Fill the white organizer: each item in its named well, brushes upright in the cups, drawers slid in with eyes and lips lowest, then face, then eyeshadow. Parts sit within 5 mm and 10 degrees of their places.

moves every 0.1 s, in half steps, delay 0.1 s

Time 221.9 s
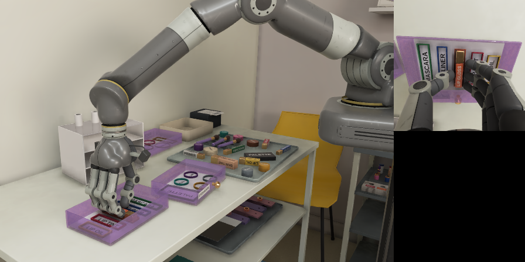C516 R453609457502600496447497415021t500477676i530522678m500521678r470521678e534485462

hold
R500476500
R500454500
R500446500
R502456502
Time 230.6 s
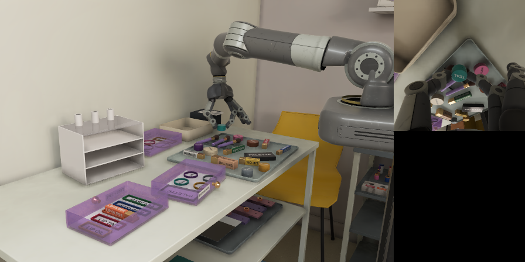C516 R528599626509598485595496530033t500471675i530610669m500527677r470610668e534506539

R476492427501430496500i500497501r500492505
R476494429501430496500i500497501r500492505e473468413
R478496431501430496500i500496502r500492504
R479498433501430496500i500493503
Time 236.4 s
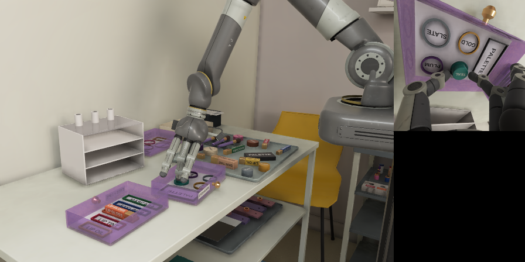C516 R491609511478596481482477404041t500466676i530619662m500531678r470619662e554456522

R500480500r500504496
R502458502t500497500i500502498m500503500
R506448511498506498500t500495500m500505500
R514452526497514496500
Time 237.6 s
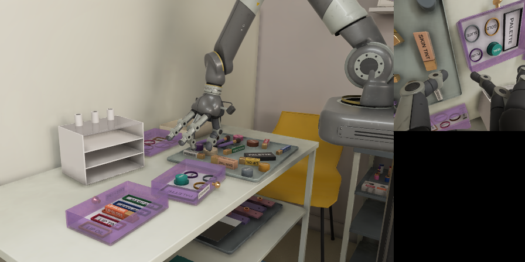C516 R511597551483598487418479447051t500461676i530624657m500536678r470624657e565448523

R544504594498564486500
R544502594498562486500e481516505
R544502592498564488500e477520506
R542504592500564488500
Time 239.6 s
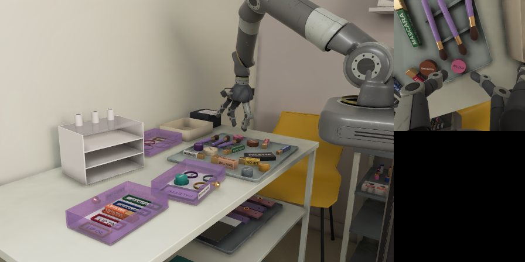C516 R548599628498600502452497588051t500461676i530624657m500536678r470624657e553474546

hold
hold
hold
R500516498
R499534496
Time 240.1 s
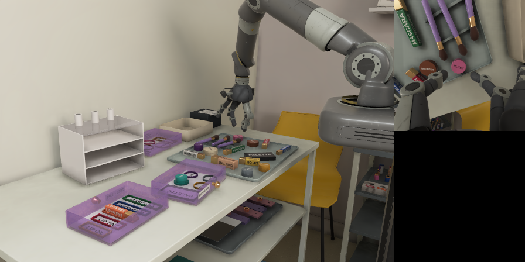C516 R548602628498600502452497588051t500461676i530624657m500536678r470624657e553474546

R499544496
R500540498502500500500
R502532498
R502524498t500505500m500496500
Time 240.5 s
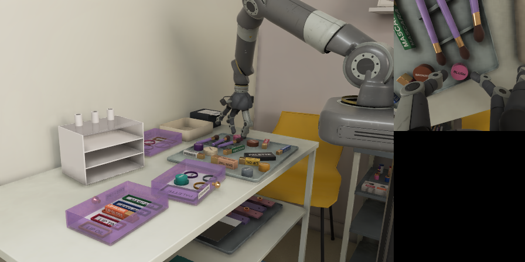C516 R548610627499600503452497588051t500462676i530624657m500536678r470624657e551479548

R500514500m500495500
Rt500505500m500495500
Rt500505500m500495500
R500500500t500505500m500495500
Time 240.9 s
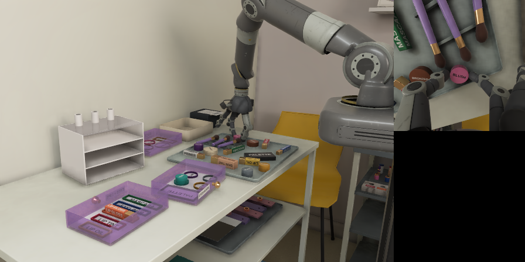C516 R548611627498600503452497588041t500467676i530624657m500531678r470624657e551480549

Rt500501500m500498500
Rt500503499i500498502m500494498r500498502
R500496500t500506498i500494505m500490497r500495505
R500476500500496500500t500508497i500493506m500488496r500493506
R494450499500490498500t500508498i500492506m500489497r500492506
R473434494502474498500t500508498i500492506m500488497r500492506e499466470
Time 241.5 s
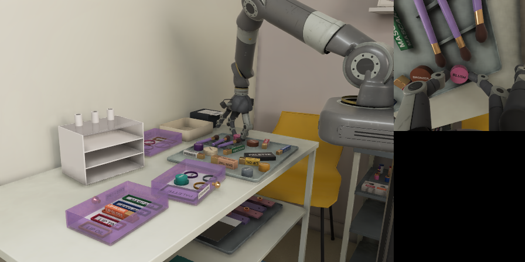C516 R548608628499600503450497587039t500468676i530619662m500530678r470619662e552476547

R450432490503458495500i500492506r500492506
R425444486505444495500i500492505r500492505
R408460483505436495500i500492505r500492505
R402478482505434495500i500492505r500492505
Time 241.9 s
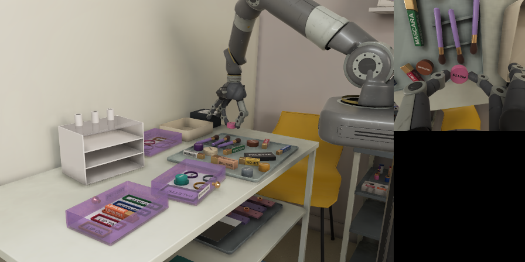C516 R532593625500600506419496559038t500468676i530608669m500530678r470608670e551470540

R404488482507434495500i500492505r500492505
R410494483508432497500i500492505r500492504
R412498484508432499500
R414500484508434501500e491508493
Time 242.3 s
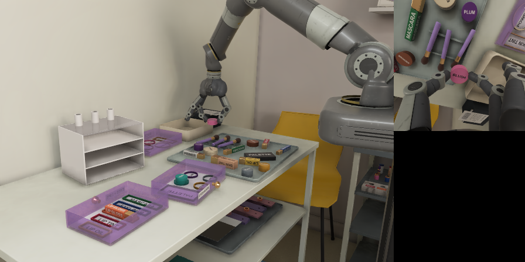C516 R514592622499599511402497517038t500468676i530600674m500530678r470599674e549471537

R416500484509434503500r500496502e491508495
R416500484509432503500e497506505
R414500484509432503500e500508512
R414500484507432505500e501514516
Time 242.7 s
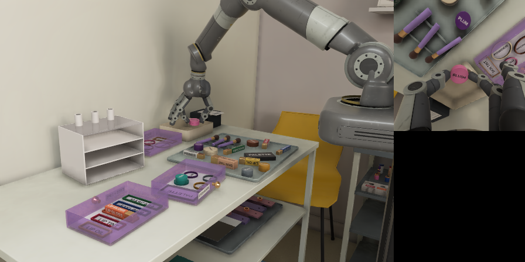C516 R495592619492599515406497466038t500468676i530598675m500530678r470595676e547473538

R412500484507434507500
R408502485505434507500
R404504484505434507500
R400510484505436507500
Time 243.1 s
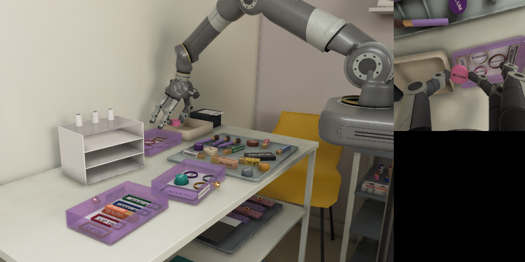C516 R475592615481598512435497424038t500468676i530598675m500530678r470595677e547480543

R404516484503442508500
R427522488501458506500
R457526495501474506500
R479518497501486504500
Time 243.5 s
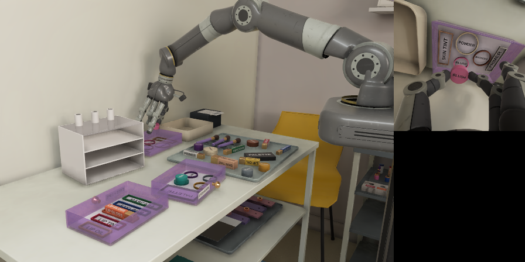C516 R456597612474596505470497405038t500468676i530598675m500530678r470595677e544494549

R492508499
R496502499
R500502498500500502500
hold
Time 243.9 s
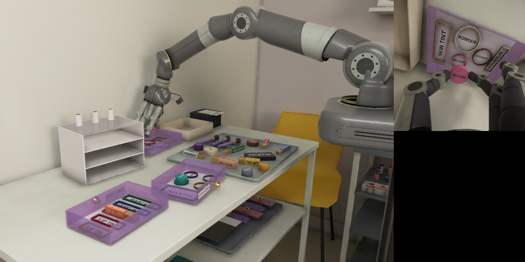C516 R454598612473596505473497404038t500468676i530598675m500530678r470595677e543495549

hold
hold
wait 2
R500514500498498500500
R500530500
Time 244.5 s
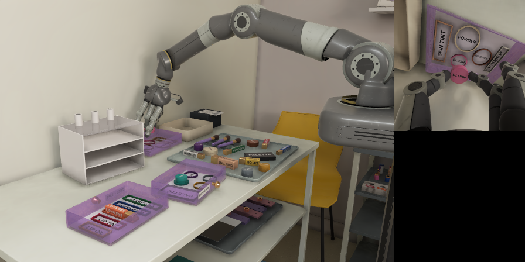C516 R454599612472596504473496404038t500468676i530598675m500530678r470595677e544496550

R500540502
R500538502500500502500
R502532500
R500522500t500506499m500491498
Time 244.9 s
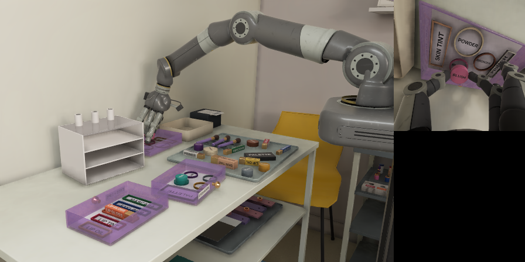C516 R454607612472596504474496404038t500468676i530598676m500530678r470595677e543501551

R500512500t500502499m500497499
Rt500499500m500501500
R500500500t500498500m500502500
Rt500497500m500503500
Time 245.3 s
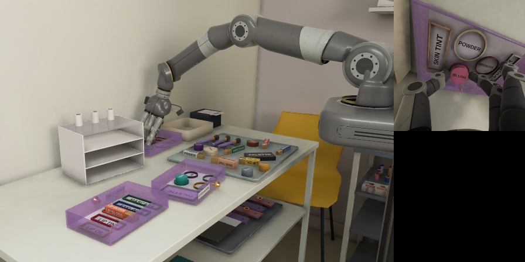C516 R454609612472596504474496404042t500466676i530598675m500532678r470595677e543502551

Rt500497500
hold
Ri500513492m500501500r500515492
Rt500499500i500516490m500501500r500522487
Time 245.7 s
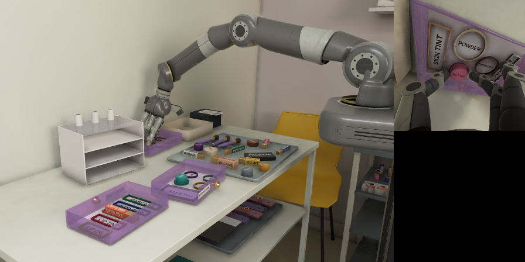C516 R454609612472596504474496404046t500464676i530598675m500534678r470595676e543502551

Ri500516490r500522486
R500486500i500515489r500515489
R500466500t500501500i500513490m500499500r500511491
R510450496500506498500
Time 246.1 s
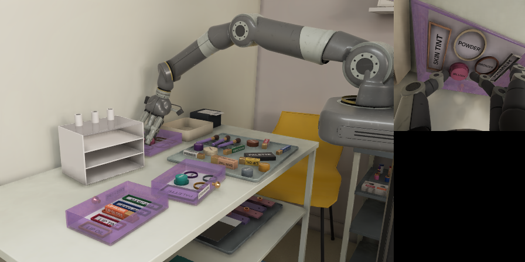C516 R454606612471596504474496404047t500464676i530620661m500534678r470620661e543500551

R525446490497514496500
R548452482495524497500e513418471
R573466474495534495500
R589478465493544495500
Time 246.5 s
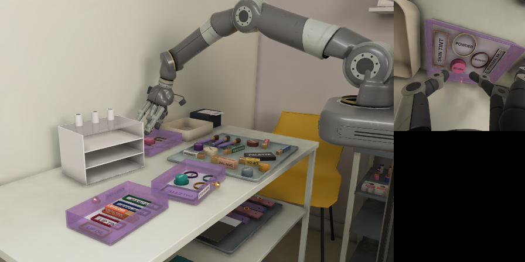C516 R462597609474596506461495408046t500464676i530625657m500533678r470624657e546483545

R597488461493552493500
R603496462493556493500
R605502460493556493500
R603506460495552495500e511450447
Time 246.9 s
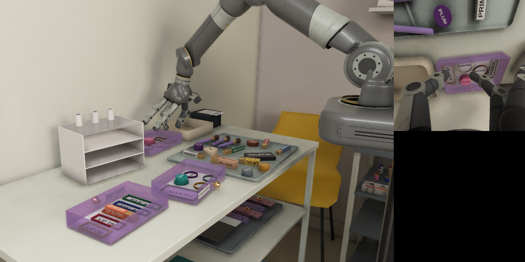C516 R487594599481598510424492435046t500464676i530625657m500533678r470624657e552465535

R593510464497546494500
R574518471497536494500
R550524482497522496500
R529522491500512498500
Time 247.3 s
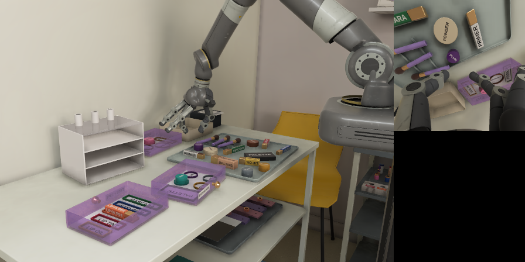C516 R502597593486598513410493457046t500464676i530625657m500533678r470624657e553459528

R511512494
R504504497
R500502500500500498500
hold
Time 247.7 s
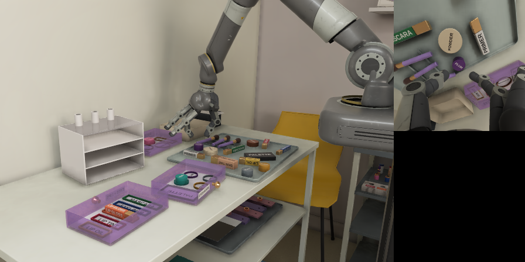C516 R505600593487598514408493461046t500464676i530625657m500533678r470624657e553460528

hold
hold
hold
hold
hold
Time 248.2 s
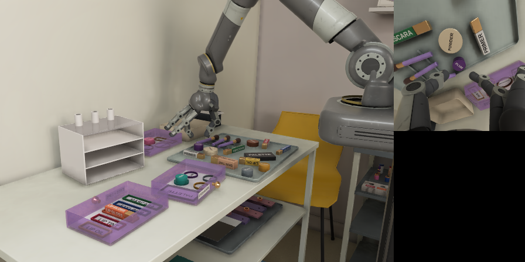C516 R505600593487598514408494461046t500464676i530625657m500533678r470624657e553460528

R502524498
R504548497
R502552498
R500538500500500502500t500504500m500496500
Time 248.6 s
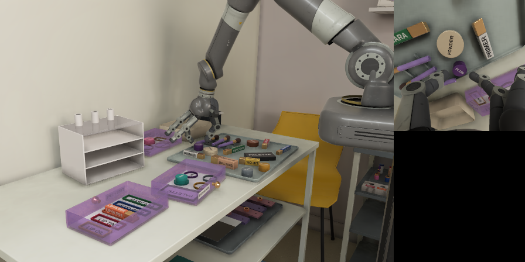C516 R505609592487598513408494461045t500464676i530625657m500533678r470624657e550464530

R502520500t500505500m500495500
R500508500m500495500
Rt500505500m500495500
Rt500505500m500495500
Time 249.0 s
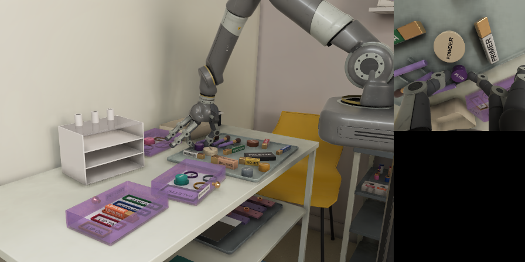C516 R505610592487598514408493461035t500470676i530625657m500528678r470624657e550466532

Rt500501500m500499500
Rt500502499i500499501m500495498r500499501
R502496498t500505498i500495504m500490497r500494505
R501476492498508500500t500507498i500492507m500488496r500493506
R498454478498520502500i500492506r500492506
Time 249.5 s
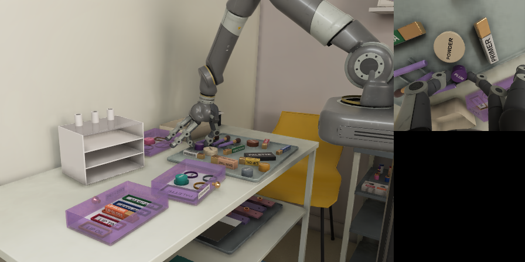C516 R505607591487598513407492465033t500470676i530619662m500526677r470619662e551464531

R495448448499538504500t500508498i500492506m500489497r500492506
R492458418499552504500i500492506r500492506e486468395
R491470410501558504500i500492505r500492505e479480384
R492480414501560506500i500492505r500492505e481490386
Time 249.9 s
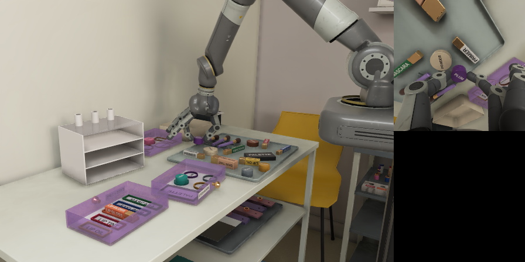C516 R504599577488598517401489497033t500470676i530611668m500526678r470611668e549457511

R493488420501560506500i500492505r500492505
R493490422501560506500i500492505r500492505
R491492420503560506500i500493504r500492504
R493494422503560504500r500493504
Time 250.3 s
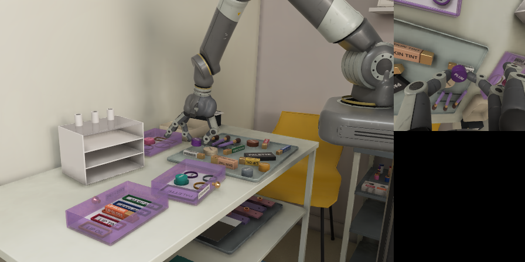C516 R502597559492597523411483542033t500470676i530601674m500526678r470601673e546458487

R491494422503562504500
R490496418505564503500i500498501r500496502
R491496412507564503500
R490498402507564503500e513566370
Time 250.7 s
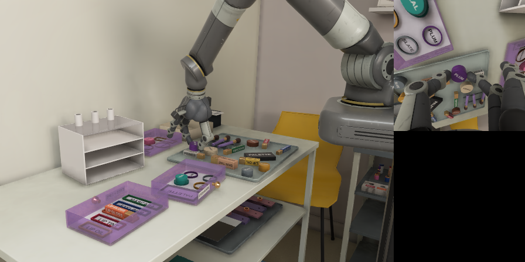C516 R500595541502596528441479578033t500470676i530599675m500526678r470595676e545468460

R490500402507560503500e517568386
R491508422504546501500e513556421
R493514448502530502500
R498512474500516500500
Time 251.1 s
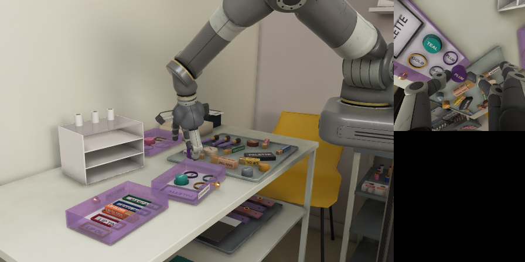C516 R498597524510595529474474593033t500470676i530598675m500526678r470595677e548480441

R500506490
R499502496
R500500500500500500500
hold
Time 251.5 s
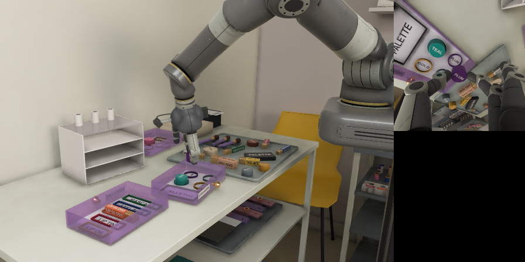C516 R498597523511595529475474593033t500470676i530598675m500526678r470595677e548481440

hold
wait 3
R499512496511500502500
R497528492519502503500
R499538492514502502500
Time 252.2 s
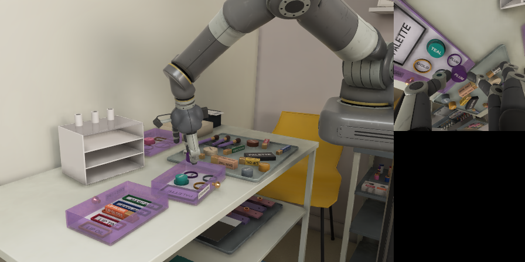C516 R498600522510593535476468592033t500470676i530598675m500526678r470595677e549486435

R500540498
R501534504
R500526500t500506498i500499500m500492498
R500514498t500502499m500497499
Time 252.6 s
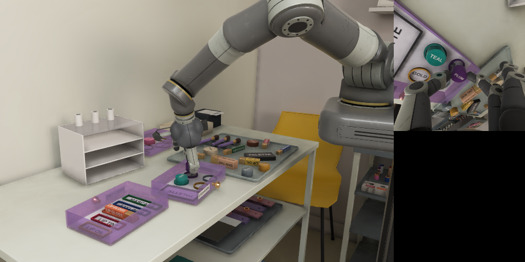C516 R498607522510592538476466591033t500470676i530598675m500527678r470595677e547492434

R500506500t500499500i500501500m500501500
Rt500498500i500501500m500502500
Rt500497500m500503500
hold
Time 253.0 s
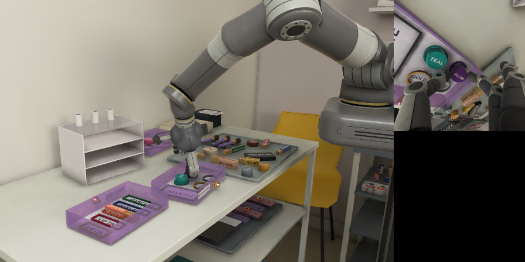C516 R498608522510592538476466591037t500469676i530598675m500529678r470595677e547492434

Rt500498500
Ri500513492m500501500r500515492
R500496500i500519488m500501500r500519489
R500474500i500519487m500501500r500519489
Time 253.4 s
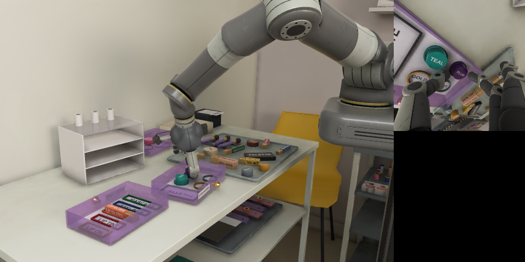C516 R498608522510592538476466591040t500467676i530604672m500531678r470602673e547492434

R502452502t500496500i500513490m500505500r500516489
R506442513498498500500t500489500i500509492m500512500r500512491
R509442529494496501500i500506495e506454523
R517452562490496500500t500492500i500504497r500504496
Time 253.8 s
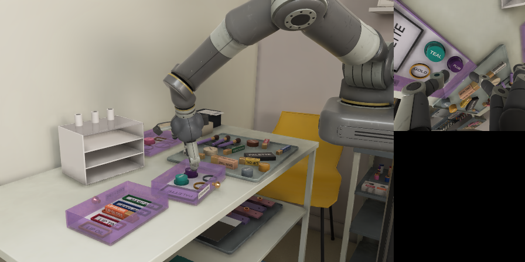C516 R498598524509593537475467591053t500461676i530621659m500538678r470621660e550483436

R528468593486494500500m500503500r500503497
R533482610480492503500r500503497e466438613
R535490612478490504500r500505496e466448623
R532496608480490503500e465472617
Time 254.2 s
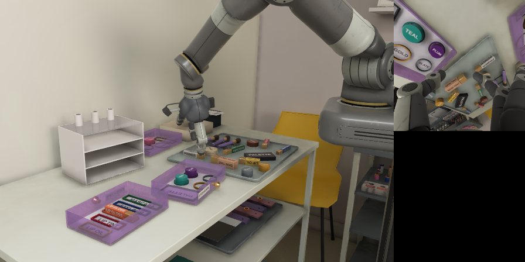C516 R506592546505597523470479593063t500456676i530624657m500542678r470622660e543470459

R532500606480490503500r500503497e462500602
R532506606481490505500e466508609
R532514604483490505500e474502626
R528522597485492505500e484504624
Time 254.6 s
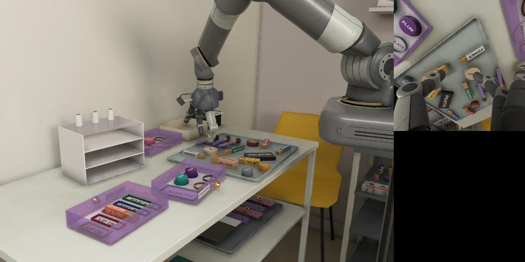C516 R513593569501600509463492593063t500456676i530624657m500542678r470625657e536470484

R519532568488494504500e487514593
R512532536494496503500e489518557
R505520515498498502500
R501510506
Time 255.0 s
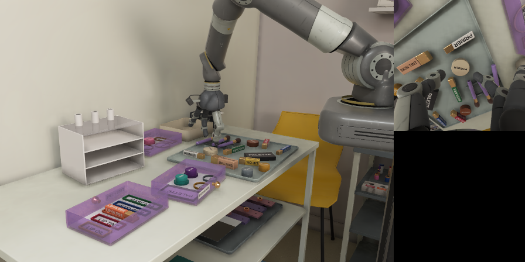C516 R516599579499600503460497592063t500456676i530624657m500542678r470625657e534473499

hold
R502500500500500500500
hold
hold
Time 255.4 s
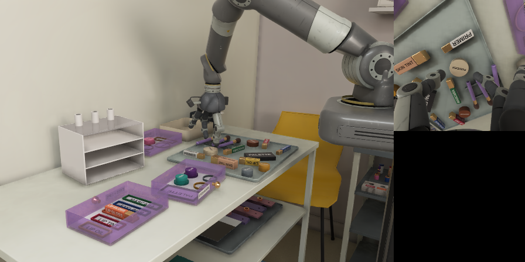C516 R516600580499600503460497592063t500456676i530624657m500542678r470625657e534473499

hold
hold
hold
R500524500500502500500
R500548498500504500500
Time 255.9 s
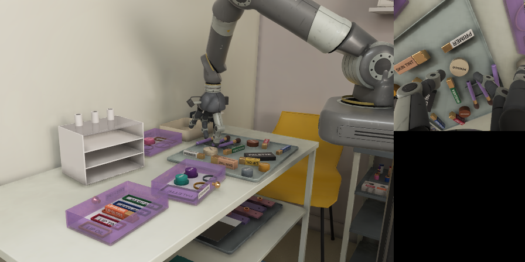C516 R516602580499600503460497592063t500456676i530624657m500542678r470625657e534474500

R500552500
R500538500t500504500m500496500
R500520500t500505500i500500499m500495500
R500508498
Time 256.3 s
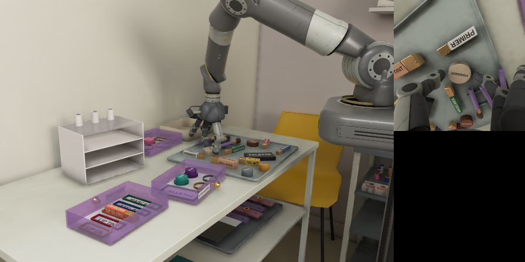C516 R516610579499600502461497592059t500458676i530624658m500540678r470625657e531479502

Rt500505500m500495500
Rt500505500m500495500
Rt500505500m500495500
Rt500502500i500505496m500497500r500499501
